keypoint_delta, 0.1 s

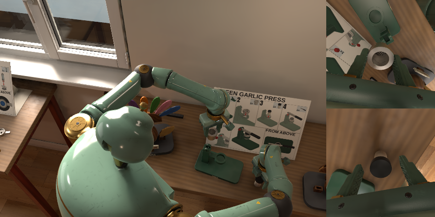R 378 1295 613, 1 100 0, 37 -1 -93, 70. L 168 1114 745, 0 100 0, -93 0 -38, 46. Base. Camera 1350, -3 79 62, 100 3 0

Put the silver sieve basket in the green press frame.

R500500500 L524545476511500504493499497 B500500500
